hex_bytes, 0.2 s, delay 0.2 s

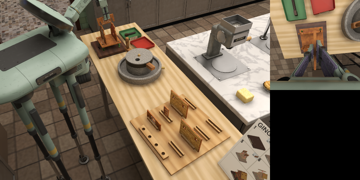R -248 765 1606, 12 99 3, 30 -1 -95, 6. Base. Camera 1045, -3 69 72, 100 5 0

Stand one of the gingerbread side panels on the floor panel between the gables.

8096FA8ED8097877A5FF3800800800
